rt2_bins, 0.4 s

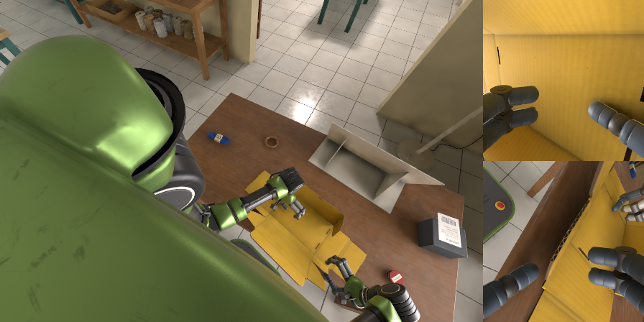R 316 -173 812, 11 80 -59, 52 46 72, 47, tips 0 -32 130, 12 31 131, -12 31 131. L 394 47 803, -5 -58 -81, 6 81 -58, 47, tips 0 33 130, 12 -31 131, -12 -32 130. Base. Camera 76 44 1680, 35 34 -87, 70 -72 0

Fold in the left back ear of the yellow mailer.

0 129 137 127 128 129 128 160 128 128 128 128 128 128 128 128 128 128 128 128 128 128 128 135 128 128 127 128 128 128 128 128 128 128 128 128
